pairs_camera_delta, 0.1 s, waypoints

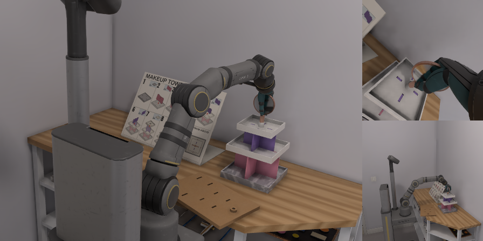R 292 -31 1490, -6 92 38, 56 -28 78, 3, tips 12 29 104, 18 45 105, 4 45 105. Base. Camera 736, 6 -93 -36

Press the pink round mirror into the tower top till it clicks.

position x=-1 y=+16 z=+6 rotation rx=-0.5 ry=-0.2 rz=+0.3 grip=-3 thumb thumb_x=+1 thumb_y=+12 thumb_z=-4 index index_x=-1 index_y=-8 index_z=-3 middle middle_x=+0 middle_y=-4 middle_z=-2 | base forward=+1 left=-1 turn_left=+0.0
